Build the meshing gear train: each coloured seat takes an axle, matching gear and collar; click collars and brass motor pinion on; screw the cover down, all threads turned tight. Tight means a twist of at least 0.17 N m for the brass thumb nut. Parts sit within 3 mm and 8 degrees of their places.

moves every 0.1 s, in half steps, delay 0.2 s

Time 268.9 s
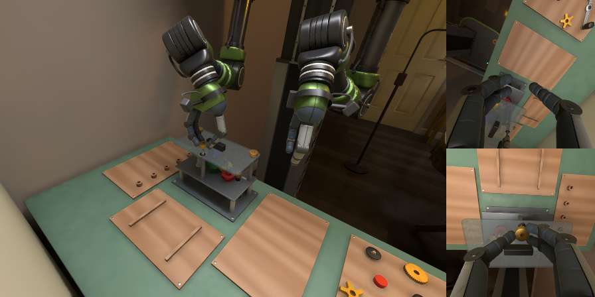C532 R492568363493600496413496550015t500484645i512516646m488516646e510544449 L544560343500600500474500403027t500523645i512479646m488479647e605549407

R501516503
R501516503
R502514501
hold
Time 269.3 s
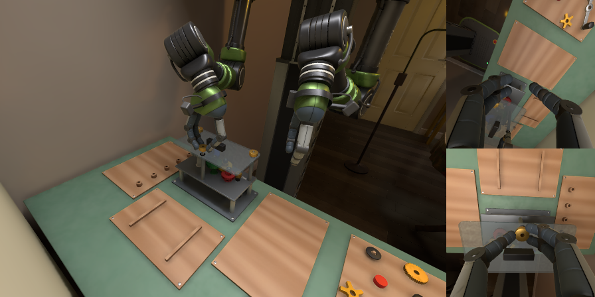C532 R492571363492600495413496550015t500484645i512516646m488516646e510544450 L544560343500600500474500403027t500523645i512479646m488479647e605549407

hold
hold
hold
R500500500t500505499i500495499m500496499
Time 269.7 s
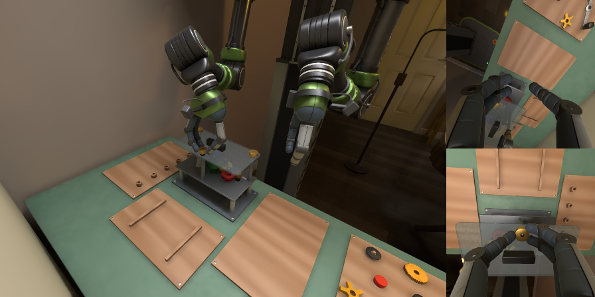C532 R492572363492600495413496550015t500484645i512516646m488516646e510544451 L544560343500600500474500403027t500523645i512479646m488479647e605549407

R499502502t500499500i500499500m500499500
R499502502505498491500t500499500i500501500m500501500
R495504501509498484500t500499500i500502500m500502500
R477504496509500484500m500501500
R464502491
R479500472t500501499i500499500
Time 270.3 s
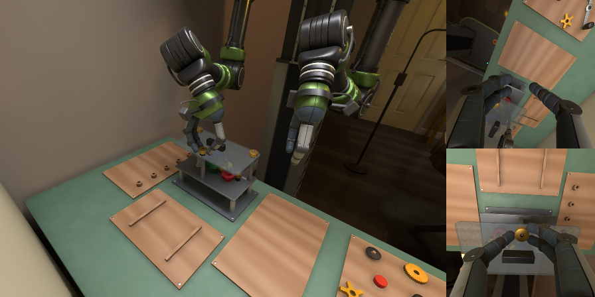C532 R491573363498600499413499549020t500482645i512518646m488518646e508543448 L544560343500600500474500403027t500523645i512479646m488479647e605549407

R509498459m500499500
R531498474
R540498502t500499500i500501500m500501500
R539500529i500501500m500497499
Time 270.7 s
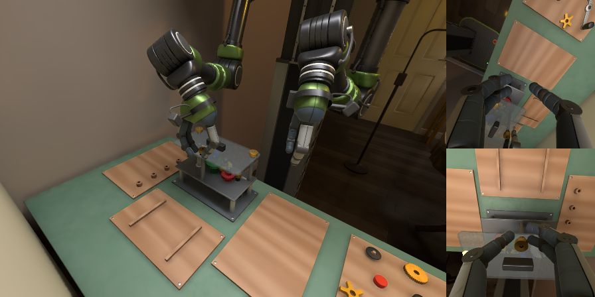C532 R489573358500600500413500549019t500482645i512518646m488519646e506542444 L544560343500600500474500403027t500523645i512479646m488479647e605549407

R539502545m500492498
R534502549m500486497
R523500548m500484496
R494500543501500498500i500491498m500487496
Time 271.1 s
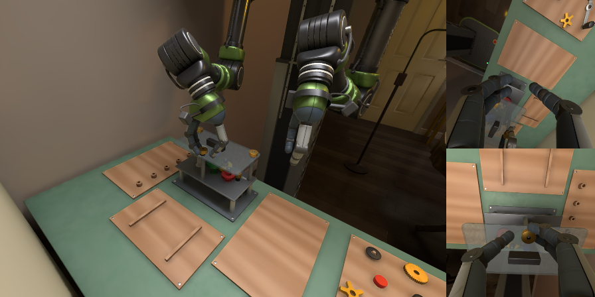C532 R494573362499600499413500549028t500481645i512527648m488525648e509544449 L543560343500600500474500403027t500523645i512479646m488479647e605549407

R461500528i500486497m500497499
R443500495i500487497m500503501
R448500461i500496499m500505502
R480500438i500501500
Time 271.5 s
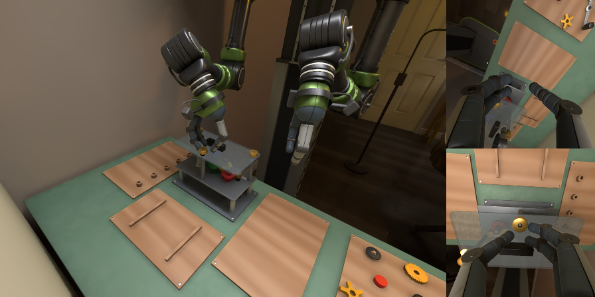C532 R491573367500600499413500549019t500480645i512517646m488515645e509544451 L544560343500600500474500403027t500523645i512479646m488479647e605549407

R506500432t500507499i500503501
R529500461t500507499
R539498500t500502500
R539498532
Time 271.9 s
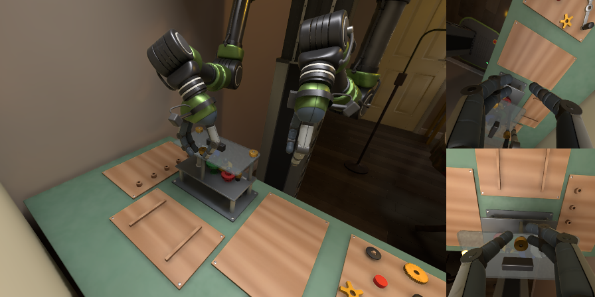C532 R489573358500600500413500549021t500480645i512517646m488519646e506542444 L544560342500600500474500403027t500523645i512479646m488479647e605549407

R539500548t500499500i500501500m500493499
R536500553m500488498
R523500548m500486497
R495500541i500491498m500488497
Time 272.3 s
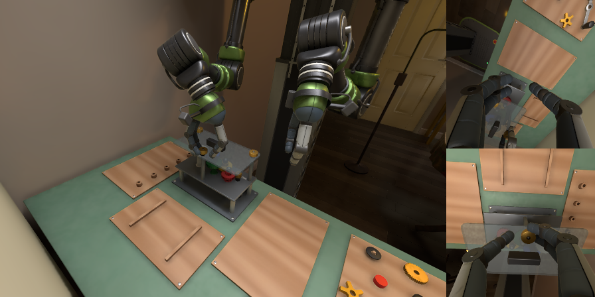C532 R494573363499600499413500549028t500480645i512527648m488524648e509544449 L543560343500600500474500403027t500523645i512479646m488479647e605549408

R460500526i500487497m500498499
R444500493i500488498m500502501
R447500463i500495499m500504501
R480500438i500501501
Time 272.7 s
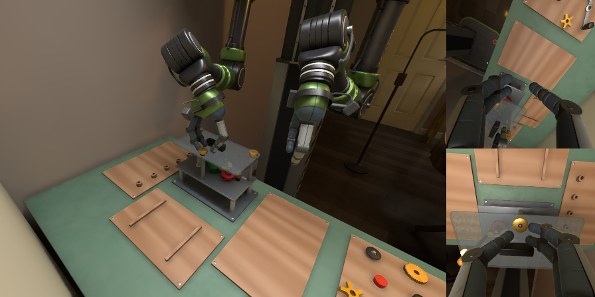C532 R491573367500600499413500549020t500479646i512518646m488516646e509544451 L544560343500600500474500403027t500523645i512479646m488479647e605549407

R506500432t500507499
R531500462t500507498
R540498502t500502499
R539496532i500501500
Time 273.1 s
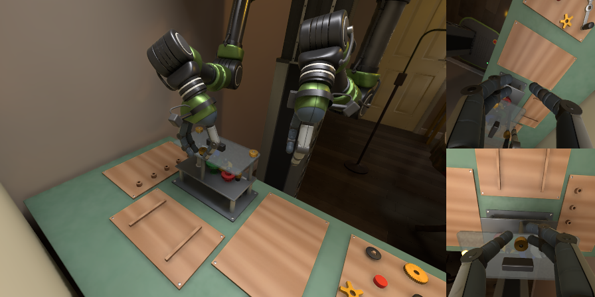C532 R490573358500600500413500549022t500480645i512518647m488521647e506541443 L543560342500600500474500403027t500523645i512479646m488479647e605549407

R539500548t500499501m500493499
R536500550m500488498
R523500548m500486497
R495502541i500491498m500489497
